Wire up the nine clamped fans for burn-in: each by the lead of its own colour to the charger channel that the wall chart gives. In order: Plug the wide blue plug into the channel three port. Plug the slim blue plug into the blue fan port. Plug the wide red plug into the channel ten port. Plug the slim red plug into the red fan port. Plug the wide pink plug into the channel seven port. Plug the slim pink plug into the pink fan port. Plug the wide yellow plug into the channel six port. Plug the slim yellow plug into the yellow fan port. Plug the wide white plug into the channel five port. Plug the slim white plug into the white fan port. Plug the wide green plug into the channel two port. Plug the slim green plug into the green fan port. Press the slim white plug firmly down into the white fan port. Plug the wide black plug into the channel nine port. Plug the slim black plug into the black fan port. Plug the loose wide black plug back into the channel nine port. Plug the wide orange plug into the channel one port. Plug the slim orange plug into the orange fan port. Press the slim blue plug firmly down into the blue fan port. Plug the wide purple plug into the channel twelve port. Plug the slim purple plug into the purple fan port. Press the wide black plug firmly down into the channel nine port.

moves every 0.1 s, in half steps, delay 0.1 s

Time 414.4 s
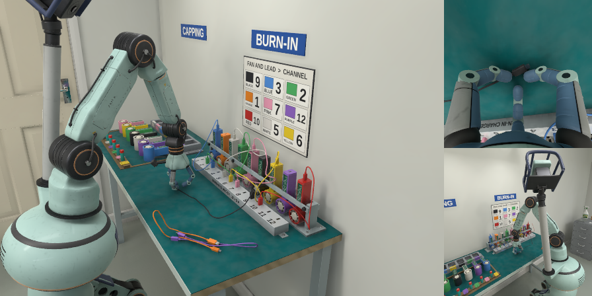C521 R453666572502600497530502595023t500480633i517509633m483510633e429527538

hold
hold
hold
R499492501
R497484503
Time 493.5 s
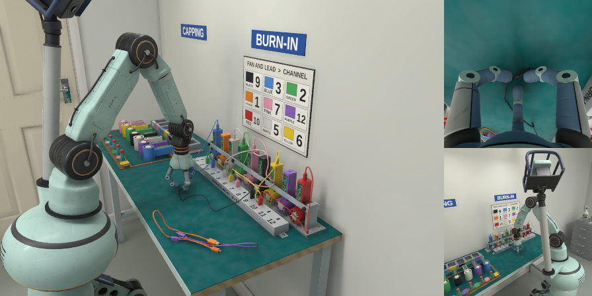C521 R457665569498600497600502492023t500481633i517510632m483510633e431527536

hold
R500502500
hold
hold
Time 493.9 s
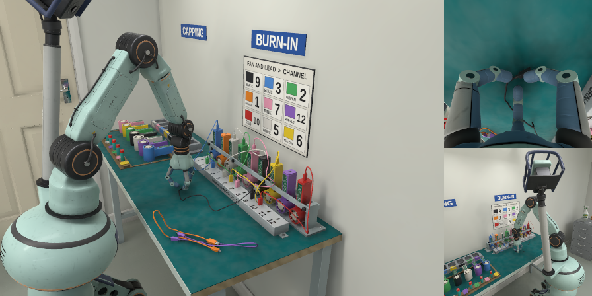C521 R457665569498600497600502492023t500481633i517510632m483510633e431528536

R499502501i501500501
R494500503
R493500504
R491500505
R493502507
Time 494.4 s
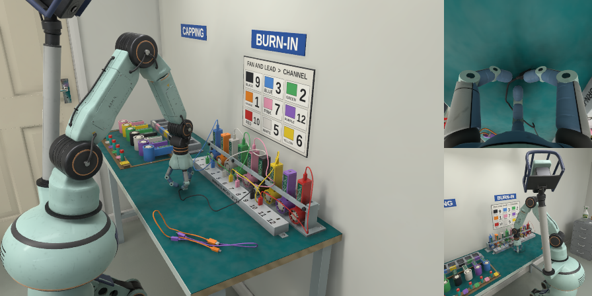C521 R456665570498600497600502491023t500481633i517510632m483510633e431527536

R494502505i501501501
R494502505
R493504504
R496506501i502501502
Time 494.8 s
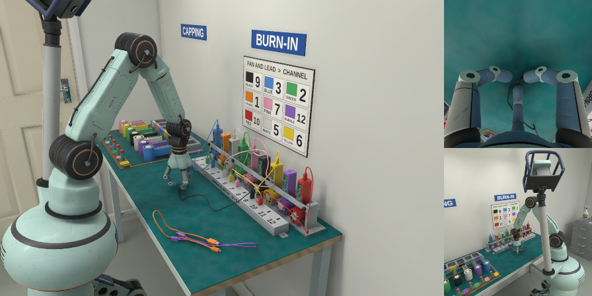C521 R455665571498600497600501492023t500481633i516510632m483510633e430527537

R499506501
R500506500
R501506499
Ri501503503
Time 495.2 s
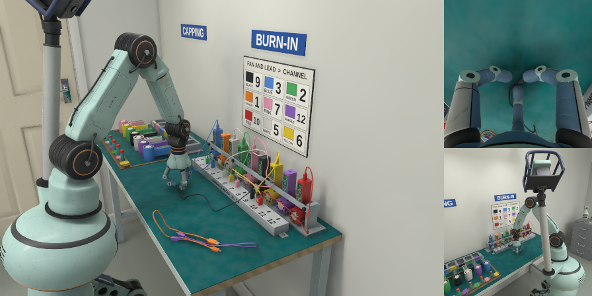C521 R454666571498600497600501492023t500481633i517508632m483510633e430528538

Ri501504503
Ri501505504
Ri501506504
hold
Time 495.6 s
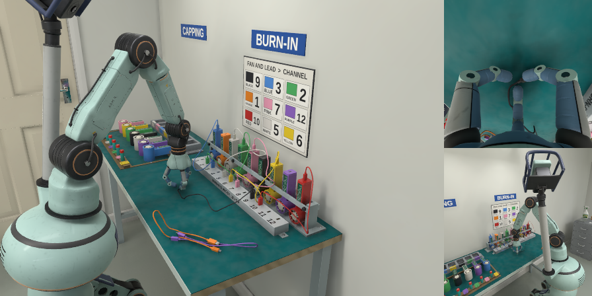C521 R454666571499600498600501492023t500481633i518507632m483510633e430528538

Ri501507503
Ri500508503
hold
R500504500i500509503
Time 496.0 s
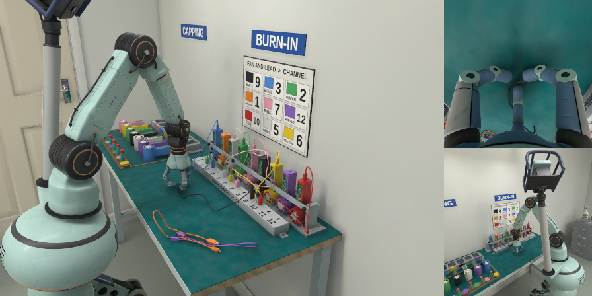C521 R454666571498600498600501492023t500481633i518507632m483510633e430528538

R499506501
R497506503i501509503
hold
hold
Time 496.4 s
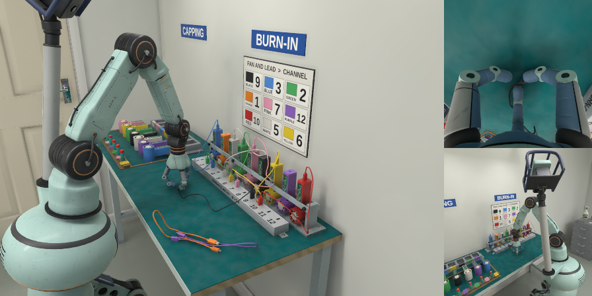C521 R453666572499600498600501492023t500481633i516509632m483510633e430528538

R501500499i501501501
R503498497i500495498
R506498497i500494498
R507498499
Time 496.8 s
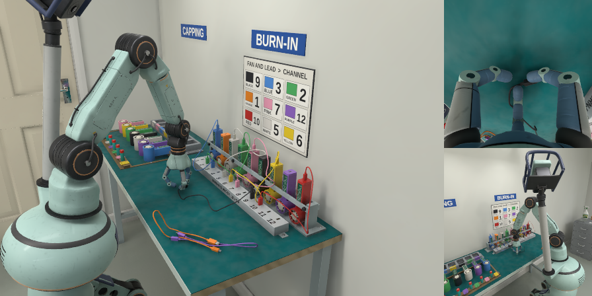C521 R454666572498600497600502492025t500481633i518514634m483510633e430528538

R506498500
hold
R503500500
hold
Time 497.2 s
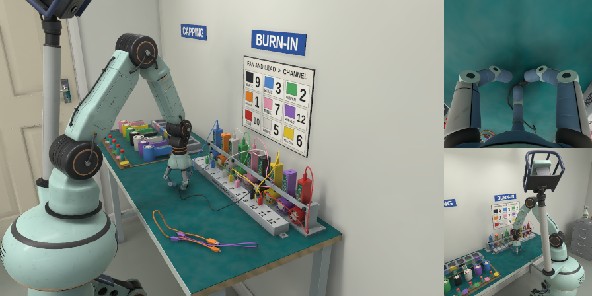C521 R455666572498600497600502492024t500481633i518510633m483510633e430528538

R500500500
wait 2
R501496501
R503490506
R507482507
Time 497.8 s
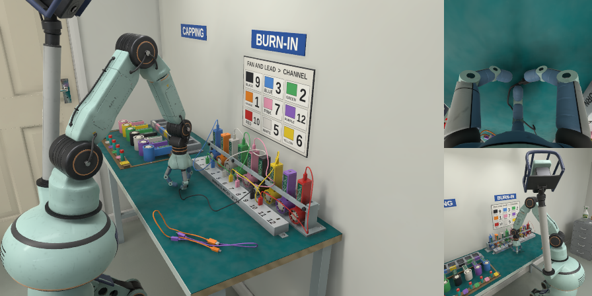C521 R455665572498600497600502492024t500481633i518510633m483510633e430528538

R508476506
R507484505
hold
R500500500
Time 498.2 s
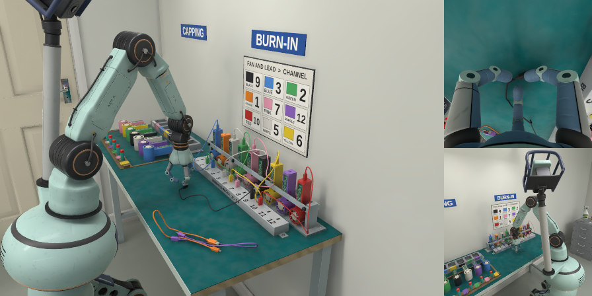C521 R457661573498600497600501492024t500481633i518510633m483510633e429526536

hold
R499502499
R500508494500502500500
R502514490500504500500
R502518493
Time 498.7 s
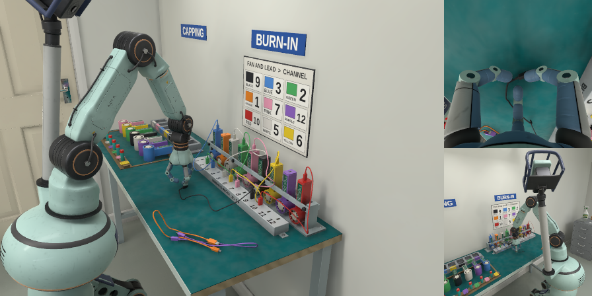C521 R456662573498600497600502491024t500481633i518510633m483510633e429527536

R500516497
R500510500
R500506500
R503504497i500500501
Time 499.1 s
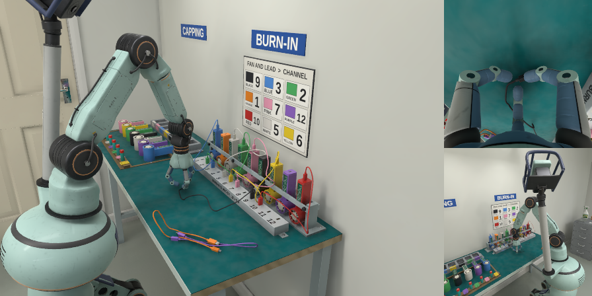C521 R457665572498600497599502490023t500481633i517510632m483510633e431528537

R506502495
R506502495
R506502495i500502502
R506502495
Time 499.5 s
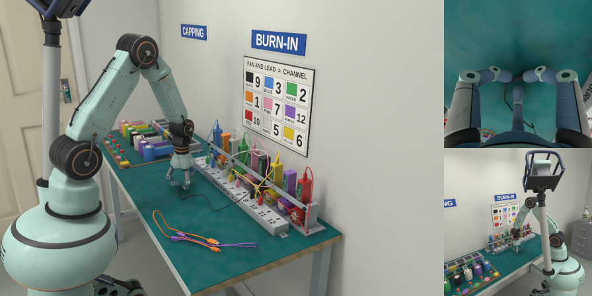C521 R458665571498600498599501490023t500481633i517508631m483510633e431528537

R506502495i501503502
R506502495
R509504495i502504503
R507506496
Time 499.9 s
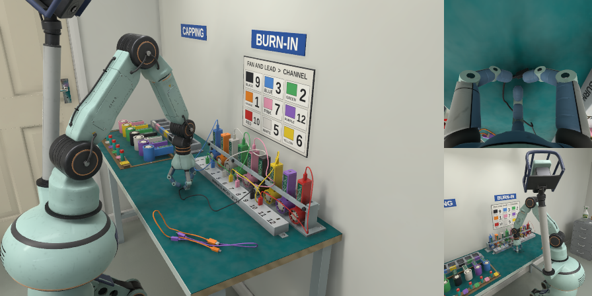C521 R459665570498600498599501490022t500481633i516508631m483510633e432528536

R504506496
R503506497i503504504
R503508497
Ri505502504
